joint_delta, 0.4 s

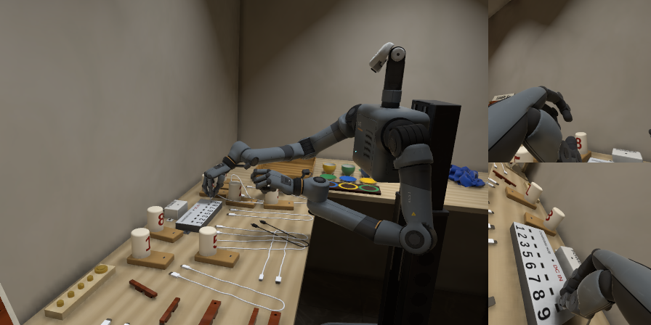R joints 38 39 -42 88 38 -47 19, 702 -135 71, 19 5 -98, 87 45 19, 0, tips 18 38 123, 24 49 125, 6 52 126, -14 43 56. L joints -9 25 -36 120 -70 -38 115, 528 83 187, 81 -37 -46, -59 -42 -69, 12, tips 18 -26 107, 26 -67 109, 6 -44 75, -13 -40 67. Torso joints 696. Base. Camera 574 1329 607, 0 -97 -26, -100 0 3

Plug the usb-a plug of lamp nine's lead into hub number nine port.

R494495496490498513494500t502522491i499487495m500486492r500500500 L500500500499500500500500t500501500i500499501m500500500r500500500 B500500500
